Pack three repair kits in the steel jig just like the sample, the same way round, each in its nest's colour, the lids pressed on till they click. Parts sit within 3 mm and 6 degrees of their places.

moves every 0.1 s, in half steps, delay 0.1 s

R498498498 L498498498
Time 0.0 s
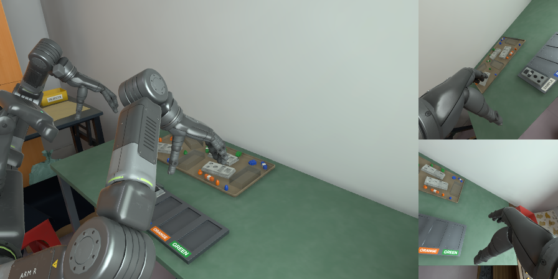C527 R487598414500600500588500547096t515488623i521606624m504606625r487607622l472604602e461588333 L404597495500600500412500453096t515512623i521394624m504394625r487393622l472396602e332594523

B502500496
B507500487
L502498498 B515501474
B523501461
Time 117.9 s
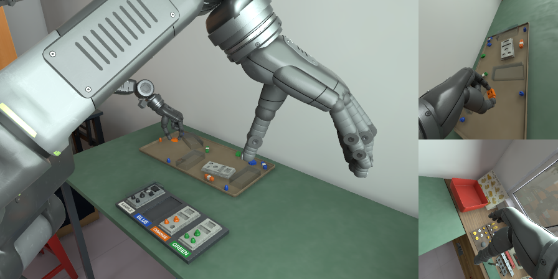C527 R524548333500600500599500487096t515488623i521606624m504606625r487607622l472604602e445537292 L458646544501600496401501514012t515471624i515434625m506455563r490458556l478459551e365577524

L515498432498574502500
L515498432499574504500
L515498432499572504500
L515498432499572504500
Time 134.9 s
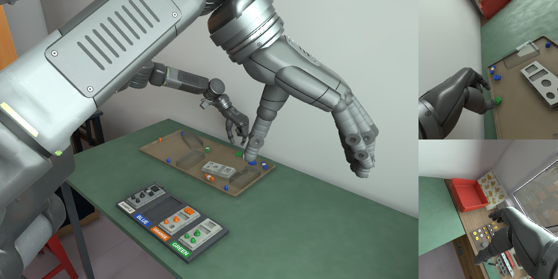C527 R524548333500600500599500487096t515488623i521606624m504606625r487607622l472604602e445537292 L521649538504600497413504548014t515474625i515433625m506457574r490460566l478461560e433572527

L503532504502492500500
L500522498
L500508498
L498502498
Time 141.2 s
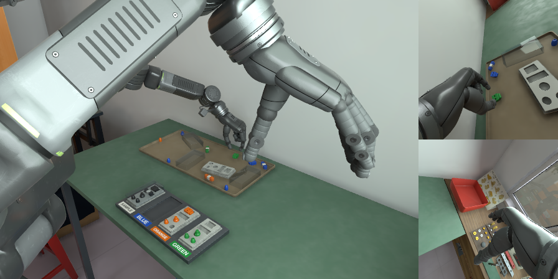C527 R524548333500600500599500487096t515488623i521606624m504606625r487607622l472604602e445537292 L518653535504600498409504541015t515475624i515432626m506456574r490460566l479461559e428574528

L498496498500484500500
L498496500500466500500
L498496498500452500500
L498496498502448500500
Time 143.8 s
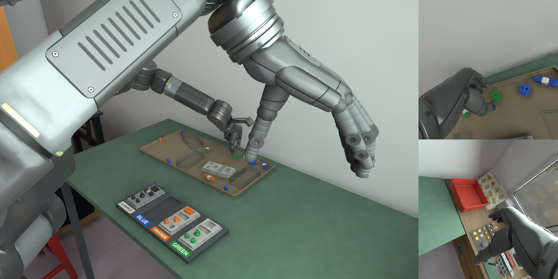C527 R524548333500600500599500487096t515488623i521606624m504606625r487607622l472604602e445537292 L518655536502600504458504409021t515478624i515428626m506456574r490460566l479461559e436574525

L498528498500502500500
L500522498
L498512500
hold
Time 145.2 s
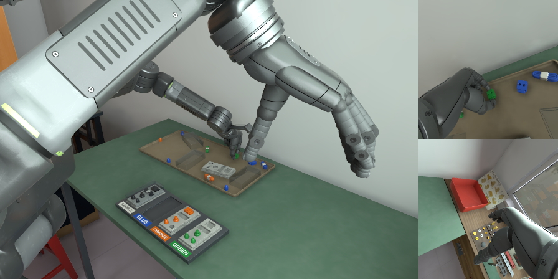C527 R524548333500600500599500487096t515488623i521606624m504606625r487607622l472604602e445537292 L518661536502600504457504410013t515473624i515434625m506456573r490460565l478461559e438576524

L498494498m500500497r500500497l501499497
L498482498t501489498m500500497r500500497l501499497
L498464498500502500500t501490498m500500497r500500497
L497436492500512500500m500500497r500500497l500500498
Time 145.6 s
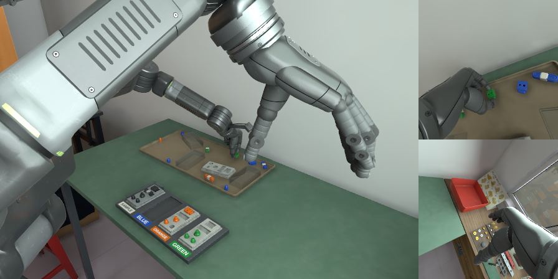C527 R524548333500600500599500487096t515488623i521606624m504606625r487607622l472604602e445537292 L518659535502600504457504410012t515472624i516435625m506456569r490460561l479460555e437575525

L495418481500526500500
L490434467500546498500m500500497r500499497l500500498
L486464454498564498500
L483490448496572501500m500500497l500499499
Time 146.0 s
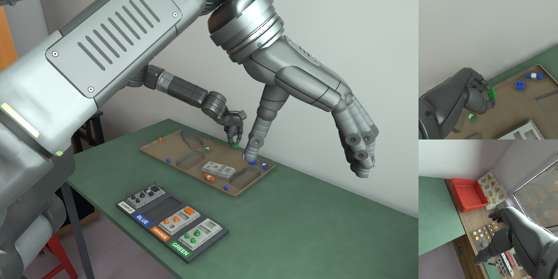C527 R524548333500600500599500487096t515488623i521606624m504606625r487607622l472604602e445537292 L517646531503600503438504422012t515472624i516435625m506456566r491460558l479460553e429572528

L485496446496574501500m500499498r499499499l500499499
L486498446496576499500
L486498446496578499500
L485498446496576501500t502490498m500500499r500499499l500499499
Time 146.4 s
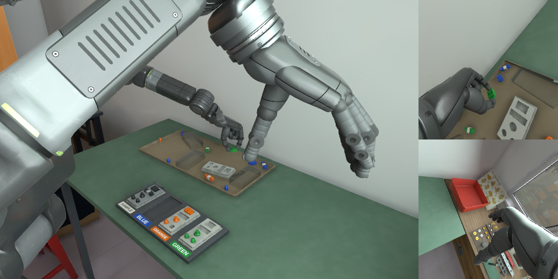C527 R524548333500600500599500487096t515488623i521606624m504606625r487607622l472604602e445537292 L515646520503600499407503463012t515472624i516435625m506455563r490459557l479459551e419571531

L485498446496576503500
L487498447496574503500
L487498447496572501500
L488498445496574501500
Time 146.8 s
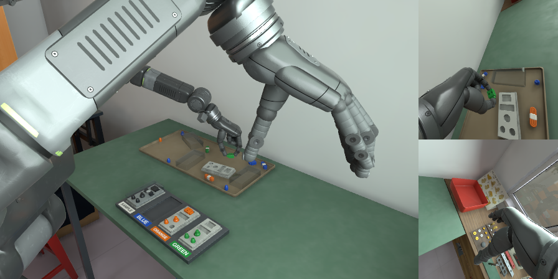C527 R524548333500600500599500487096t515488623i521606624m504606625r487607622l472604602e445537292 L512646510500600496401501514012t516472624i516435625m506455563r490458556l478458551e416570532

L488498445496574503500
L488496443497576505500
L486498446499576504500e543502491
L486498444498578502500e552500485
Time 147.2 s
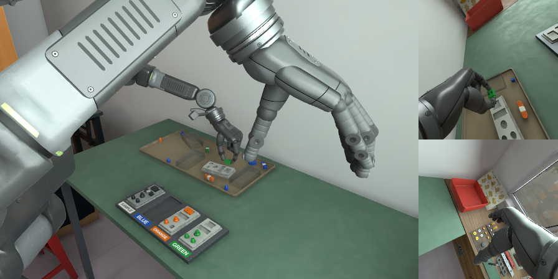C527 R524548333500600500599500487096t515488623i521606624m504606625r487607622l472604602e445537292 L510646500497600495417500555012t516472624i516435625m506455563r490458556l478458551e421571531

L486496446498576502500
L486496444500576502500
L484498444501576504500
L486498444501576504500
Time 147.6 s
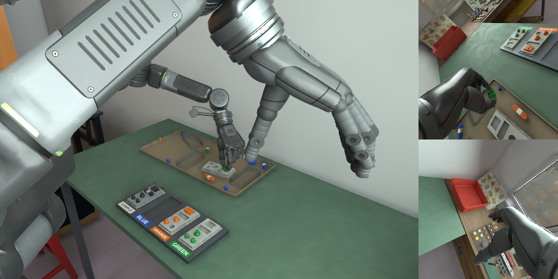C527 R524548333500600500599500487096t515488623i521606624m504606625r487607622l472604602e445537292 L507646488493600498462499593012t516472624i516435625m506455563r490458556l478458551e432572527

L486498446503574504500e565504466
L486496444502574502500e566500462
L484496444502574502500
L484496444502576502500
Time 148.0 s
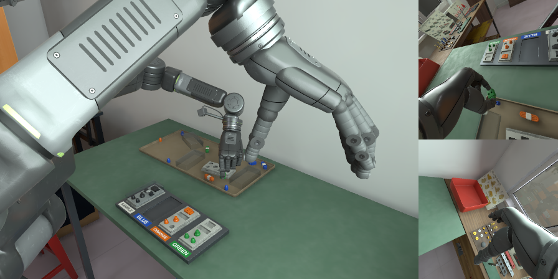C527 R524548333500600499599500487096t515488623i521606624m504606625r487607622l472604602e445537292 L504646477491600504514497599012t516472624i516435625m506455563r490458556l478458551e445573521

L485498446503576504500
L486498444505574503500e564500446
L484498444504574501500e558496447
L484498444504574499500e554496446
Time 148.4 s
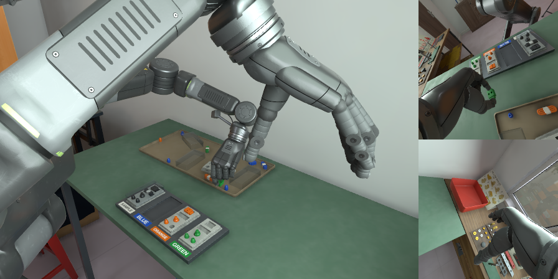C527 R524548333500600499599500487096t515488623i521606624m504606625r487607622l472604602e445537292 L502646467493599510562496579012t516472624i516435625m506455563r490458556l478458551e457574511

L482498444504574501500e549500445
L482496444504574499500e547498443
L482496444504576499500e545498441
L485496446502574500500e539496443
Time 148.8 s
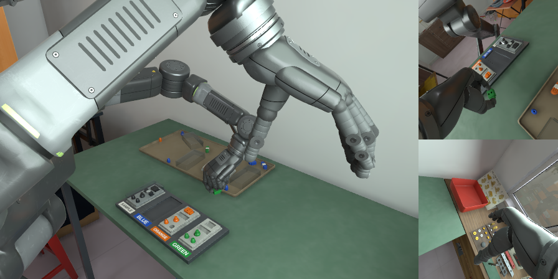C527 R524548333500600500599500487096t515488623i521606624m504606625r487607622l472604602e445537292 L499646456500599514593494537012t516472624i516435625m506455563r490458556l478458551e467573501

L483500446502574500500e538496441
L483498446504574499500
L483498446504574497500
L485496446502574498500
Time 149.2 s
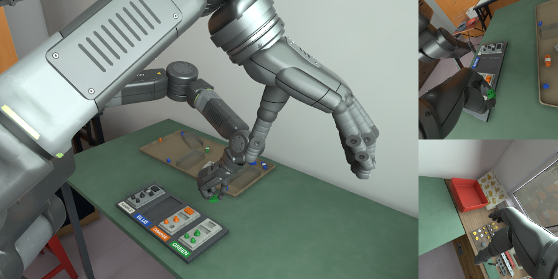C527 R524548333500600500599500487096t515488623i521606624m504606625r487607622l472604602e445537292 L496646445508599514599494485012t516472624i516435625m506455563r490458556l478458551e474572490

L483498448502574498500e525492443
L484506454502568498500e520494450
L487514462502558498500e515500457
L492528475500538498500e511512468
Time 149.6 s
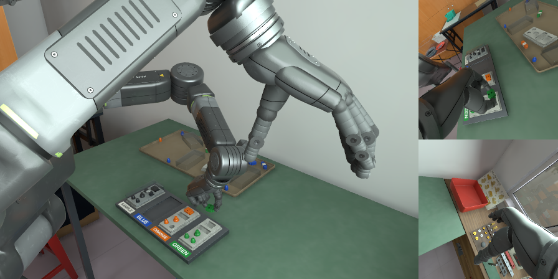C527 R524548332500600500599500487096t515488623i521606624m504606625r487607622l472604602e445537292 L494647435516598509580493440012t516472624i516435625m506455563r490458556l478458551e479571479

L494536487500520498500
L497532496
L498520500
L498508500
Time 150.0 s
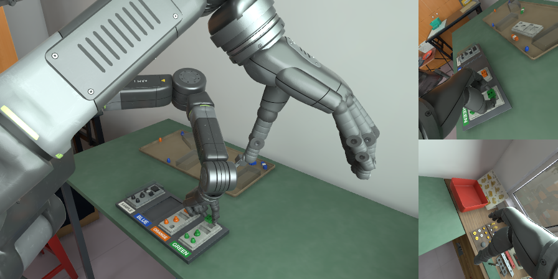C527 R524548332500600500599500487096t515488623i521606624m504606625r487607622l472604602e445537292 L493653432518598507571492430012t516472624i516435625m506455563r490458556l478458551e480573475

hold
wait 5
L498500502
Lt500489497i500509498r500499500
hold
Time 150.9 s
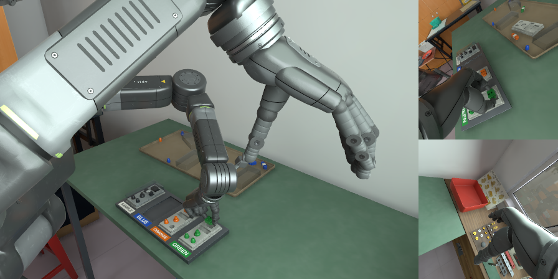C527 R524548332500600500599500487096t515488623i521606624m504606625r487607622l472604602e445537292 L493654432518598507571492430012t516472624i516435625m506455563r490458556l478458551e480574474

L500498502
hold
hold
L500500500498502502500
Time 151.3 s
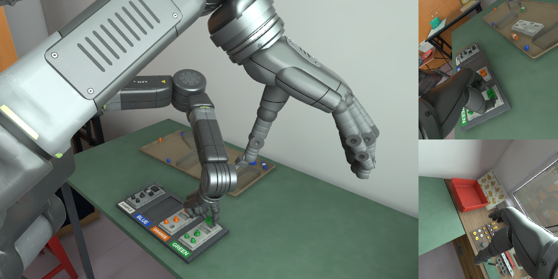C527 R524548332500600500599500487096t515488623i521606624m504606625r487607622l472604602e445537292 L493654432518598507571492430012t515471624i515434625m506455563r490457556l478458551e480574475

L500504500498504502500
L500506500
L498504500
L494502501
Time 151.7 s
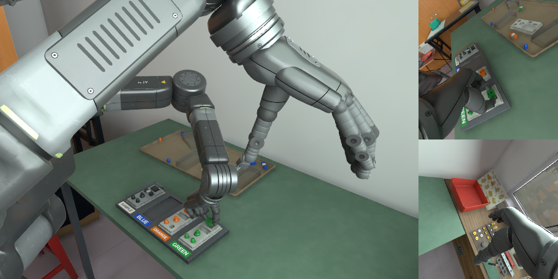C527 R524548332500600500599500487096t515488623i521606624m504606625r487607622l472604602e445537292 L494655432517598506570492429012t515471624i515434625m506455563r490457556l478458551e480575474

L490500502499500504500
L496502503497500517500
L505502503493500530500
L509504503494500534500
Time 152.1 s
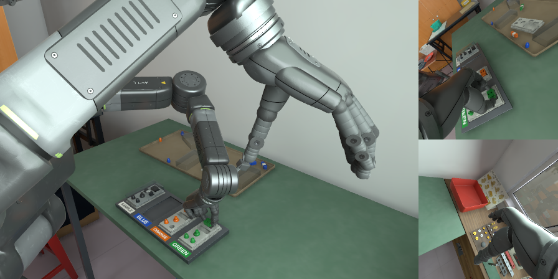C527 R524548332500600500599500487096t515488623i521606624m504606625r487607622l472604602e445537292 L493656432513599505570495429012t515471624i515434625m506455563r490457556l478458551e480576475

L506502501495500527500
L502500500
L500498500500500500500
hold
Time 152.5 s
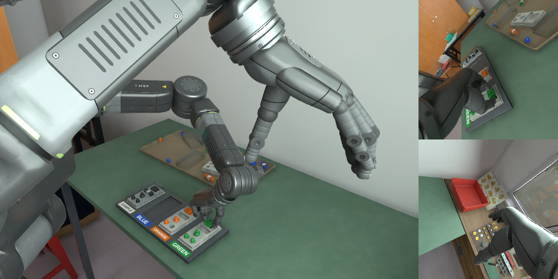C527 R524548332500600500599500487096t515488623i521606624m504606625r487607622l472604602e445537292 L494657432494600501570505429011t516471624i515434625m506455562r490457556l478458551e480579473

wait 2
Lt500493498i501508498
Lt500498499i500503499
Lt500501500i500499500
Lt500501500
Lt500502500i500498500
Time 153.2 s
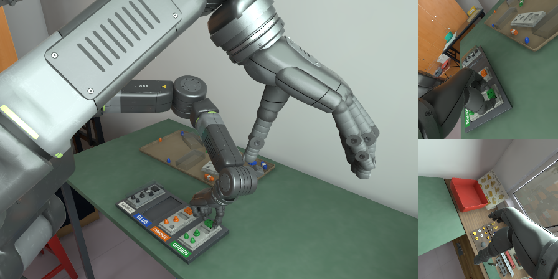C527 R524548332500600500599500487096t515488623i521606624m504606625r487607622l472604602e445537292 L494657432496600502570504429014t515472624i515433625m506455562r490457556l478458551e480578473

Lt500502500i500498500
Lt500505500i500495500m500500502r500501501l500501501
Li500496500m500501506r500503503
Lt500504501m500502507r500502506l500501504
